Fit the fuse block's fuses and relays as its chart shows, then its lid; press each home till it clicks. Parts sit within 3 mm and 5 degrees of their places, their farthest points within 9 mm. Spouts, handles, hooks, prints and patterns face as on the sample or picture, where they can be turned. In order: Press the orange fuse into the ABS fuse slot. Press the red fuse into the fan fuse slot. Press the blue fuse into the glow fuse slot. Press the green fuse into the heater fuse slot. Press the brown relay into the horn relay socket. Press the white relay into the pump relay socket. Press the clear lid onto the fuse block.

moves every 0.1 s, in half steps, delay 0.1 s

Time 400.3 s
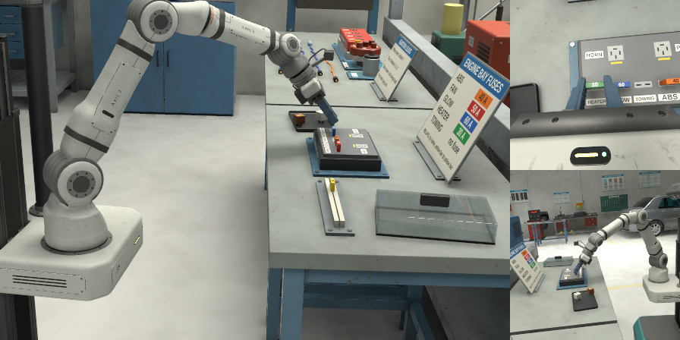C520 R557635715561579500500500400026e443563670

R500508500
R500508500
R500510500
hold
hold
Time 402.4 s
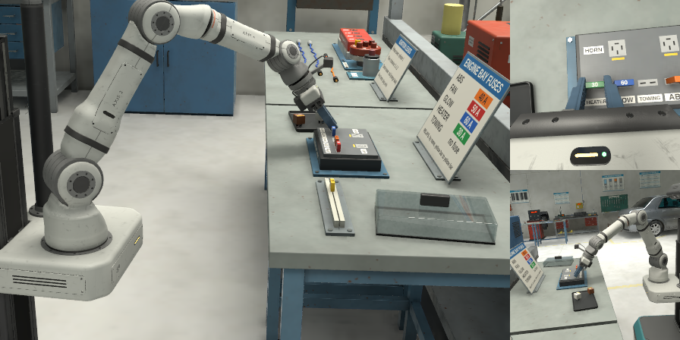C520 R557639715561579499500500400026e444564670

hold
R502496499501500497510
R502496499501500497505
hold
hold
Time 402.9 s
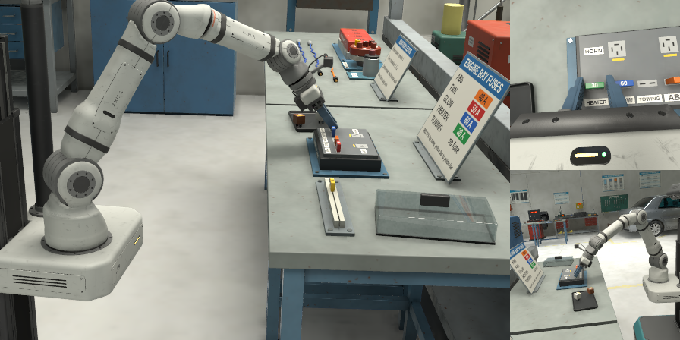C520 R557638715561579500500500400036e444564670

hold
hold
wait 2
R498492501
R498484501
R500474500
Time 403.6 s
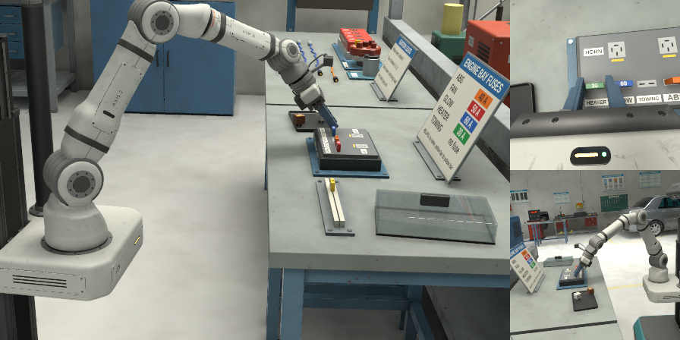C520 R557637715562579500500500400031e443563670

R500470500500498500500
R497474507500490500500
R497482514500478500509
R495490522500470500500
R491494528500466500500
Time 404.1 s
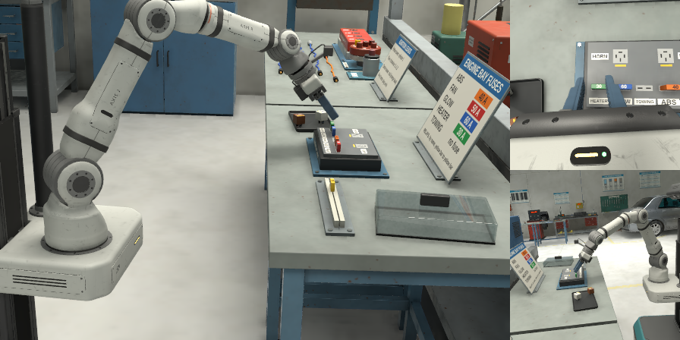C520 R556631718561579508514500401032e442562668

R488496531500464500500
R488500531501462497500
R489502532501462497500
R489502532500464500500
R488502531500464500500
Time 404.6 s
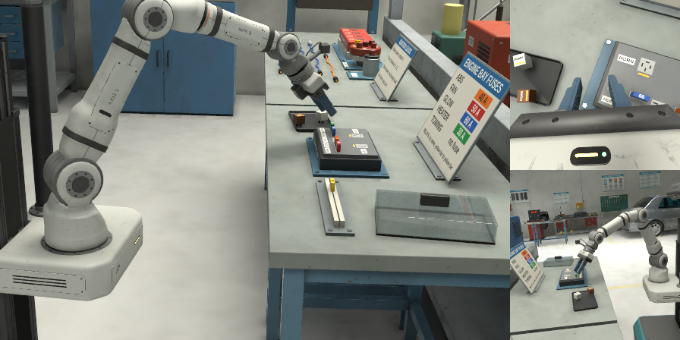C520 R553631727555578528546500411040e441561666

R487504529500462500500
R487504529500462500500
R488504531500462500500
R486502532502462499500
R485502530502462499500
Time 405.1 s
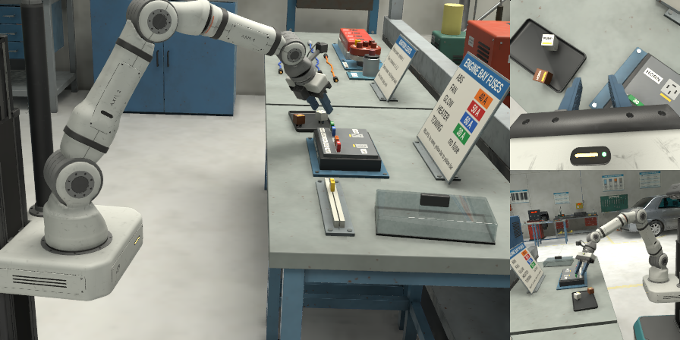C520 R550632735542578546574500432040e444563666

R486504527502464499500
R486504527500464500500
R487504529500462500500
R485506530502462499500
R484504528502464499500
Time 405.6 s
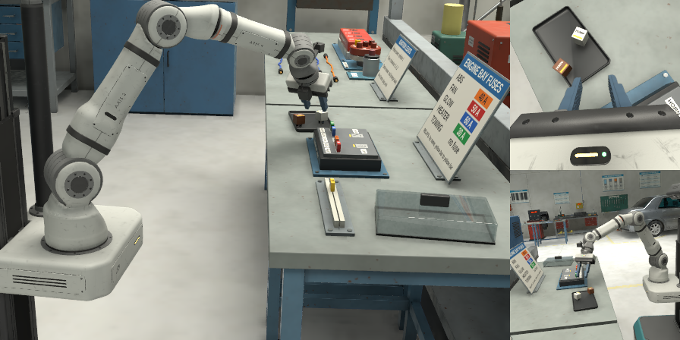C520 R546633743524578558592500462040e450566668

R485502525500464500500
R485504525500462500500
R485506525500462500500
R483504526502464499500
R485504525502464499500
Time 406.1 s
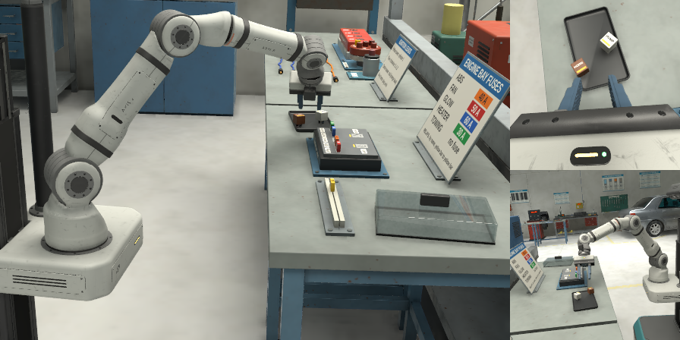C520 R542634750503577563600500495040e457572672

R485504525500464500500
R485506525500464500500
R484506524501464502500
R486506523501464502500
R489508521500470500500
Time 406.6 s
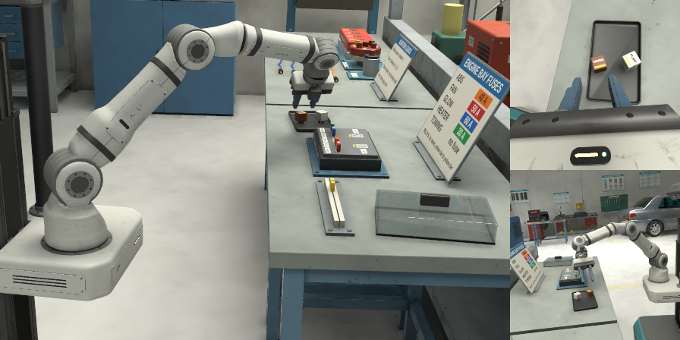C520 R538636756481577561596500529040e466583678

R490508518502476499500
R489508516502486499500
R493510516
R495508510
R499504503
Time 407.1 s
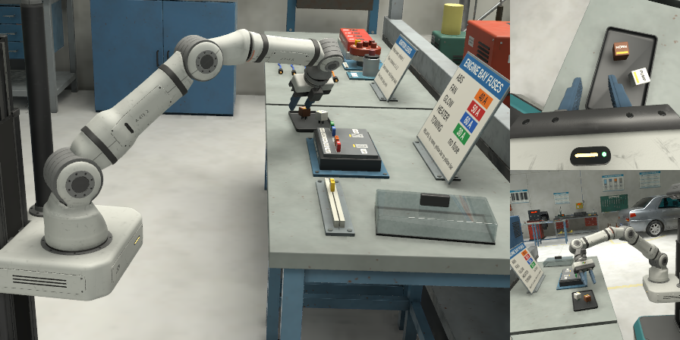C520 R536638761475577559592499540040e468587681

hold
hold
hold
B506500506
B517500516
B528501529
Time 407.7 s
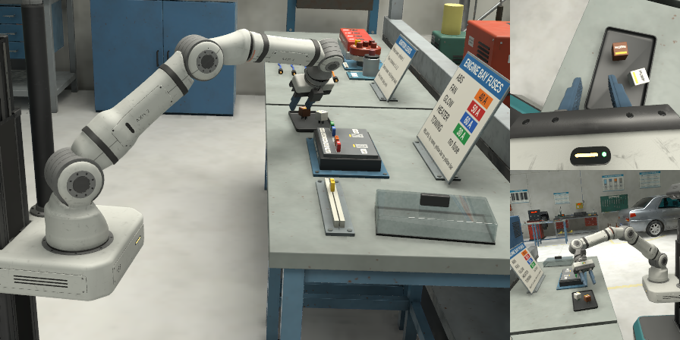C520 R538638761475577559592499540040e471587681

R501502502 B536501541
R498500504 B539502547
B539503548
B534504543
B525505530
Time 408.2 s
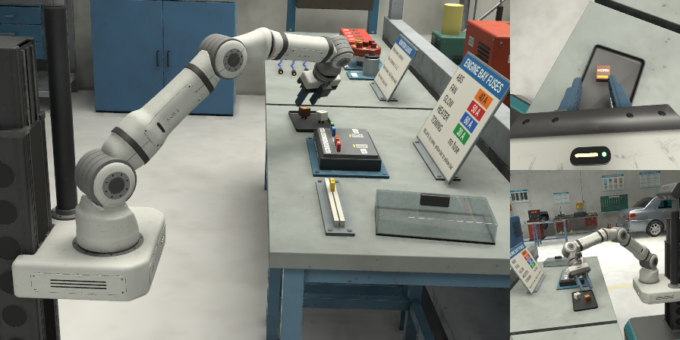C520 R540638778467577555585500552040e484587690

B512506512
R501498497
hold
hold
hold
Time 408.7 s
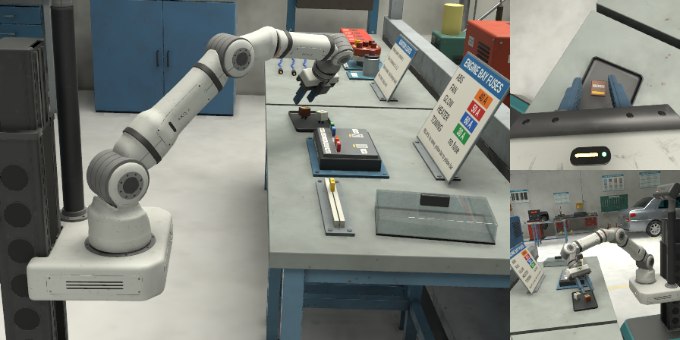C520 R540638781466577554584500554040e487587691

hold
hold
hold
hold
R502504503500510500500 B500500500
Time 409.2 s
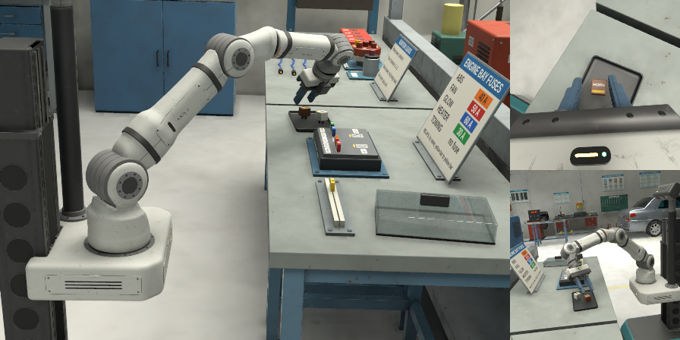C520 R540638781466577554584499554040e486587691

R504510507501522502500
R503512505501522502500
R504516502500518500500
R504524502500510500500
R501528502
